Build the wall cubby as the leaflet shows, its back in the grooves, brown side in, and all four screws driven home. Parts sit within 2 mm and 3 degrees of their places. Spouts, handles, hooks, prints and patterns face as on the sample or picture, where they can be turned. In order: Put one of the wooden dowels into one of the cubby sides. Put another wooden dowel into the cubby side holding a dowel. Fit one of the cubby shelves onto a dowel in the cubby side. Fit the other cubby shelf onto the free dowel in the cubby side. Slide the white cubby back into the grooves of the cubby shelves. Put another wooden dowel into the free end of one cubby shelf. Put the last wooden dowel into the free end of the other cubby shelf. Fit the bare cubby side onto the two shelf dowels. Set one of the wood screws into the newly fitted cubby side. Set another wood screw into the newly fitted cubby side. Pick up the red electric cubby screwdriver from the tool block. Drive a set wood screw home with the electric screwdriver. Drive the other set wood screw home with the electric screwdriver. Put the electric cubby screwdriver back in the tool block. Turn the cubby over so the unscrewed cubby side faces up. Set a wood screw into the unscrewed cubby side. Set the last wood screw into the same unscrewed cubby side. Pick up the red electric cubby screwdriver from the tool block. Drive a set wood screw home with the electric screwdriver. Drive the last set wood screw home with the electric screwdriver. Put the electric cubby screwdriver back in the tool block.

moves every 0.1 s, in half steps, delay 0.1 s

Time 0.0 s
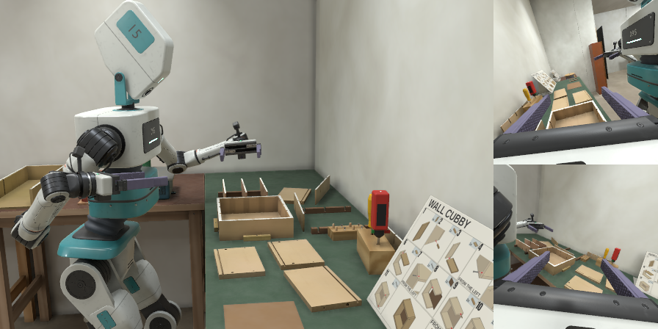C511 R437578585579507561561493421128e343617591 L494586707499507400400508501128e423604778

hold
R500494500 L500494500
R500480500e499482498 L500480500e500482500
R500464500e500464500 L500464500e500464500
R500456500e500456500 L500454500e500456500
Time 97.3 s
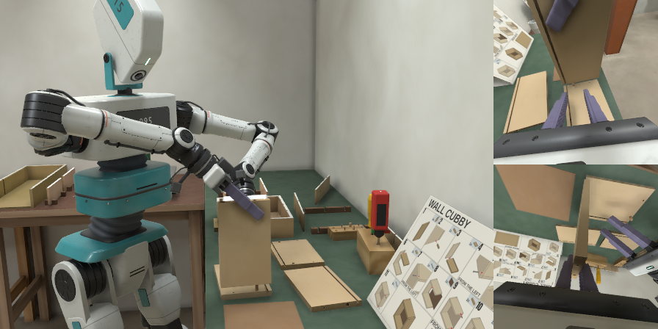C511 R509594543570570511484502599015e403525495 L502627562507565424400500491040e517563683

R503512498e503498501
R502504499e503498501
R502502499e503498501
R500508500e503500501
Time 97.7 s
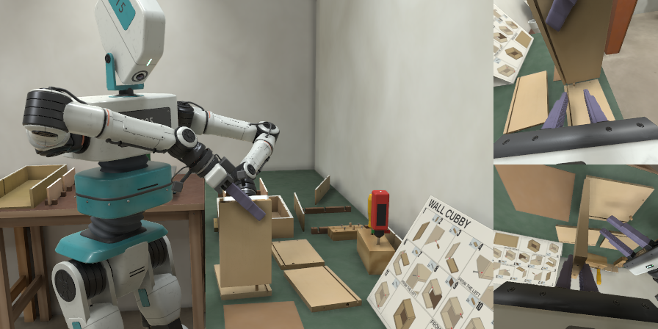C511 R510594543569571511484500599015e403524495 L503627562507565424400500491040e518563683

R499514498
R499522498
R501530497
R501534497
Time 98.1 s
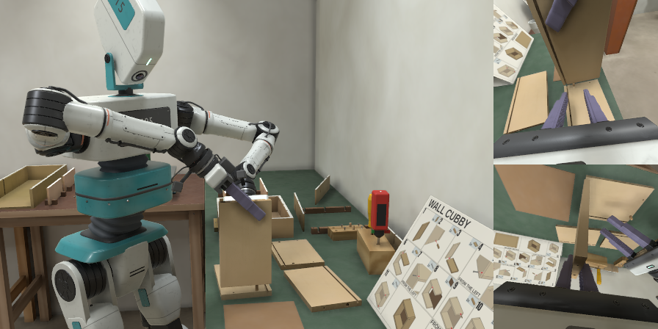C511 R510594543569571511484500599015e403524495 L502626562507565424400500491040e518563683

R501536497
hold
R501538494
L503502498
hold
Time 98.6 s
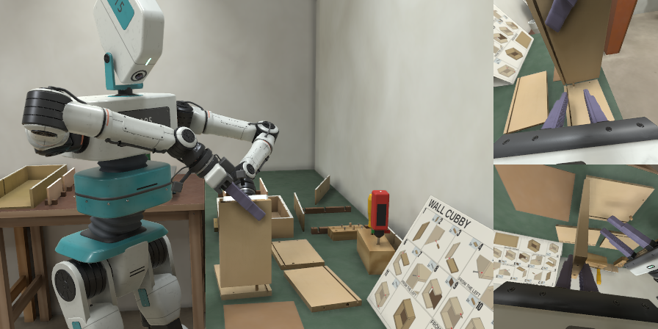C511 R510594543569571511484500599015e403524495 L502627562507565424400500491040e518563683

R501536497
R501530497
R501522497
R502512499
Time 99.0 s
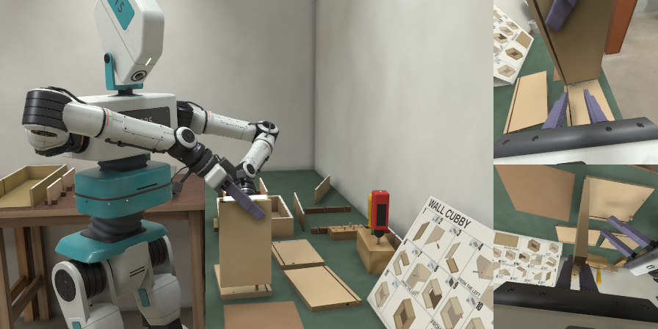C511 R509594543569571511484500599015e403524495 L502627562507565424400500491040e518563683

R500504500
R500498500
R500494500
hold
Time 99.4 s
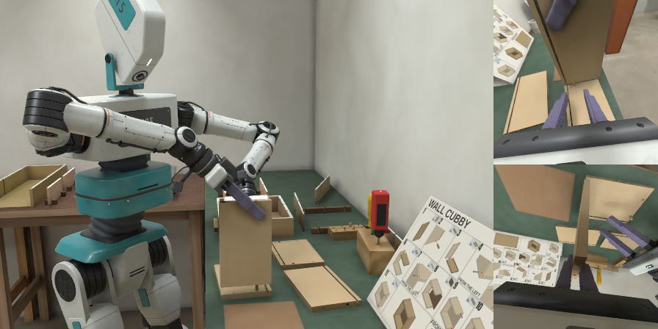C511 R510594543569571511484500599015e403524495 L503627562507565424400500491040e518563683

hold
hold
R500494500
R498492501
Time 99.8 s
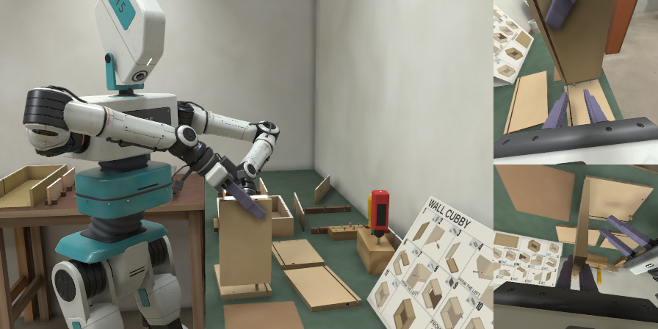C511 R510593543569572511484500599015e403523495 L503627562507565424400500491040e518563683

R500490500
R500492500
R500494500
R498494501
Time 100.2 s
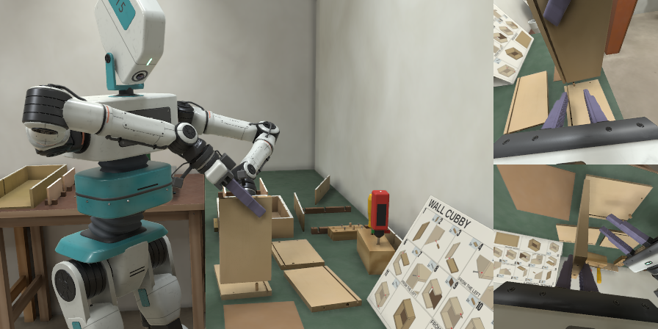C511 R510592543569572511484500599015e403522496 L503627562507565424400500491040e518563683

hold
hold
hold
R500502500
R498504501501500497500
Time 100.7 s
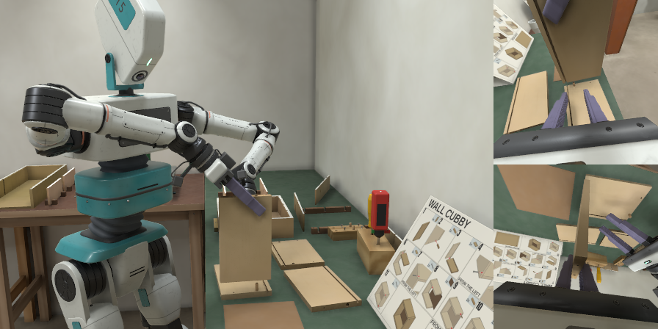C511 R510591543569572511484500599015e403522496 L503627562507565424400500491040e518563683

R497506502
R497506502
R498510504500500500500
R498512504
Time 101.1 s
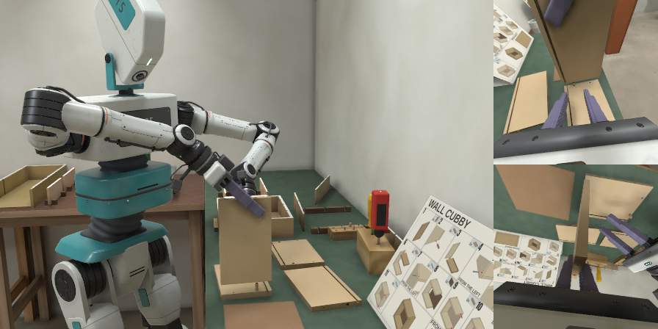C511 R509592543570571511484500599015e402523495 L503627562507565424400500491040e518563683

R498512501
R499510498
R500508500
R500506500500500500500
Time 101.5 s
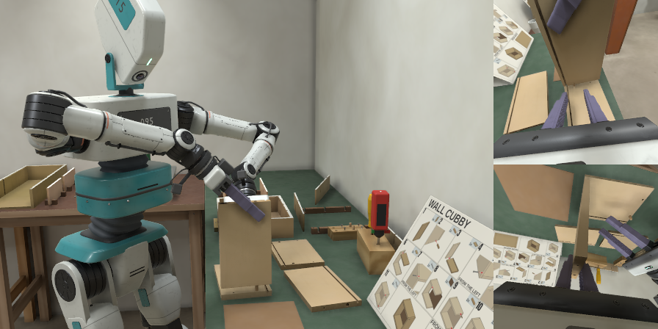C511 R509595543570570511484500599015e403525495 L503627562507565424400500491040e518563683

hold
hold
R500508500
R500512500
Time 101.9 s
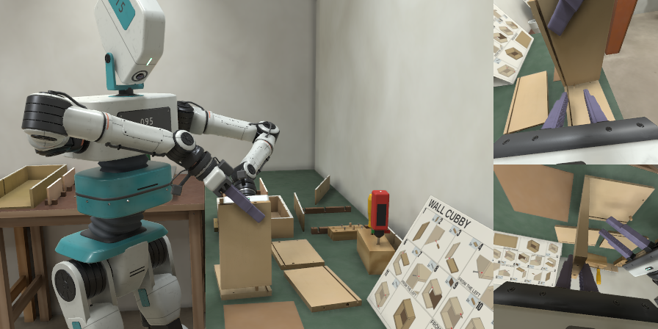C511 R509595543570570511484500599015e403526495 L503627562507565424400500491040e518563683

R499516498
R497520499
R497526499
R498532501
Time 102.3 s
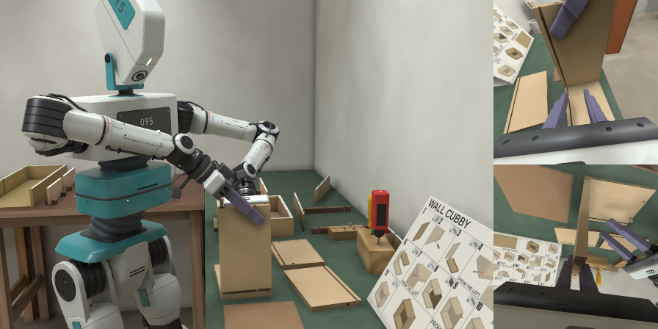C511 R509597543570570511484500599015e403527494 L503627562507565424400500491040e518563683

R497534499
R497532499e503516498
R496536500e503518498
R494538499e503520498
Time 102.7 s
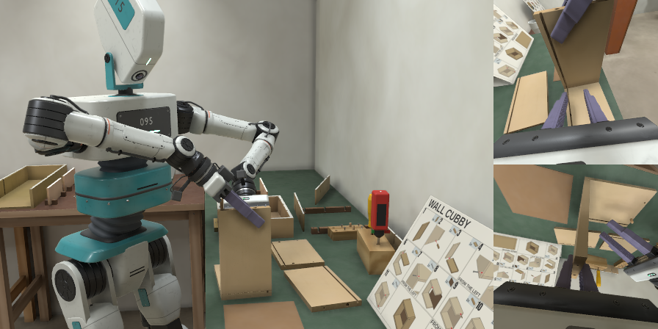C511 R509599544570570511484500599015e404528494 L503627562507565424400500491040e518563683

hold
hold
hold
R496530498 L526500507504498502460
R497522499502500499525 L550498516508496505500e506462510
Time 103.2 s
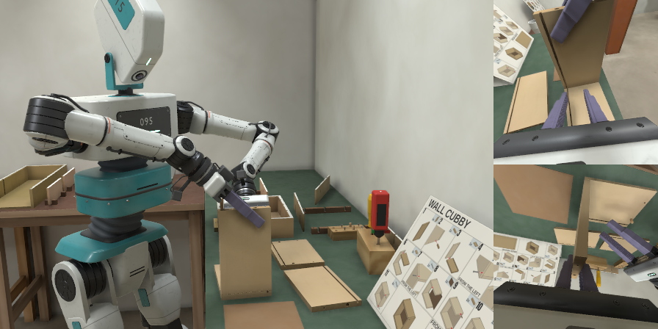C511 R509599544570570511484501599015e404527495 L503627562507565424400500491040e518563683

R499514498 L572500521510494508500e508448509
R499506498 L587504525513492509500e507446507
R499504498 L597506526511492507500e506452501
R500498500 L600510524509490506500
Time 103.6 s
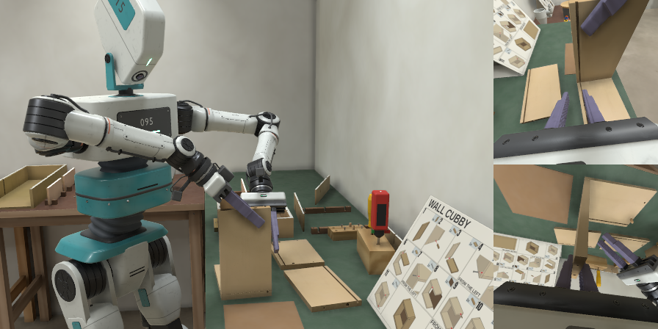C511 R509599543570570511484500599021e404527495 L517627567507570429401496486023e519554685

R494486499 L601512521507490507500
R486476497 L597512519504492507500
R479466497500502500500 L589512517500494507500
R475458497500504500460 L581514515498494508500
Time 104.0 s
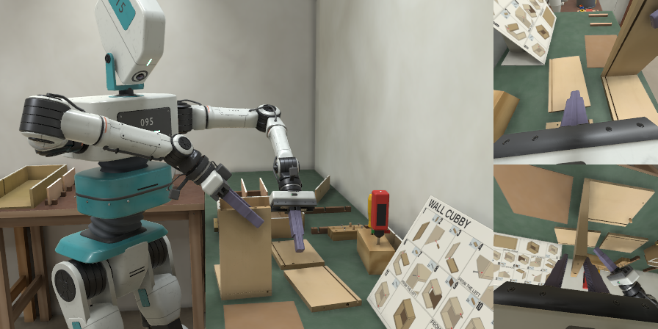C511 R508598543571570512484500599040e401526494 L537629571507574433402492480000e520549684

R477450498502508499500 L577512513496494512500
R486446500503512498500 L571510512492496514500
R498446504505522497500 L561510511491498513500
R509446506508530495500e519476514 L549508509491500513500
